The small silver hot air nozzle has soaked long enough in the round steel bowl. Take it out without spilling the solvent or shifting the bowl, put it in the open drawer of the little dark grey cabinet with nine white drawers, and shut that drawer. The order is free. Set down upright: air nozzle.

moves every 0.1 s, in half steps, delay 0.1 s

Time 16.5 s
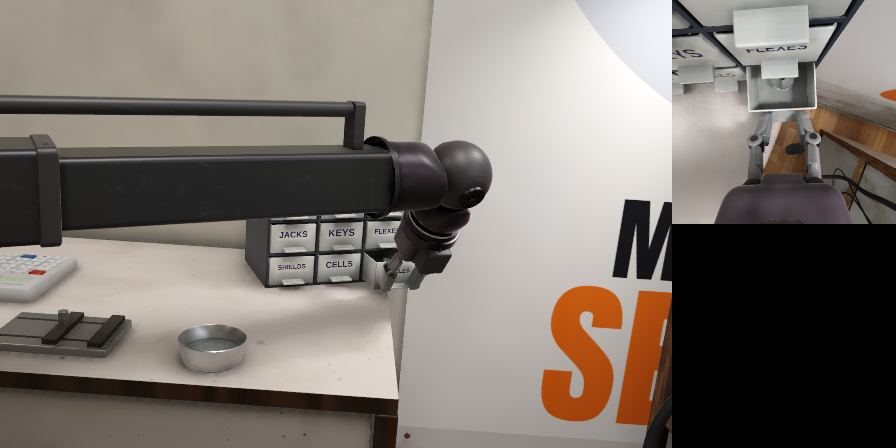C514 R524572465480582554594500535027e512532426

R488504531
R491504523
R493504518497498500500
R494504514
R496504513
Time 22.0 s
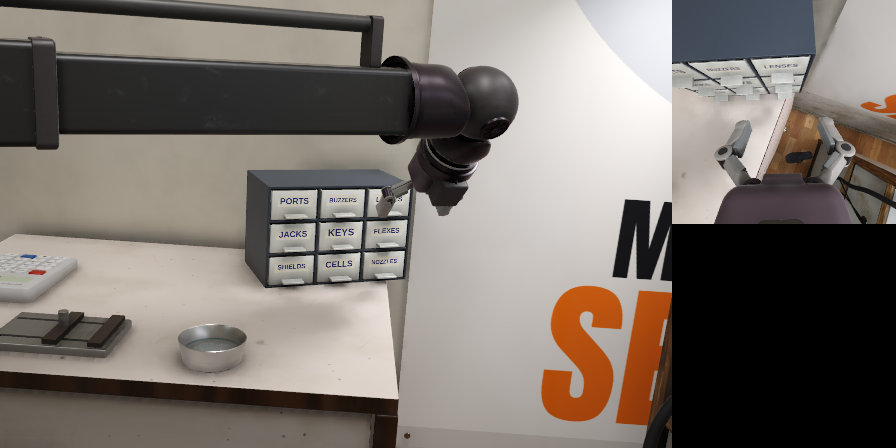C514 R526548461476575562593500536070e515512419

hold
hold
hold
hold
hold
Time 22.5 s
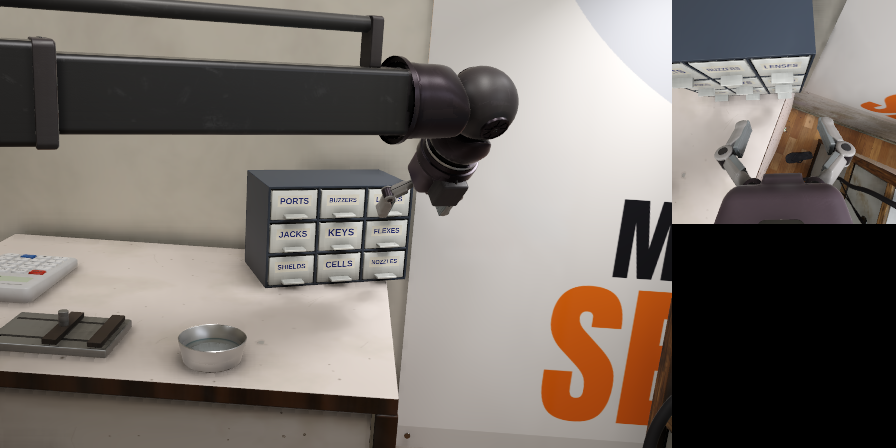C514 R526548461476575562593500536070e515512419

done
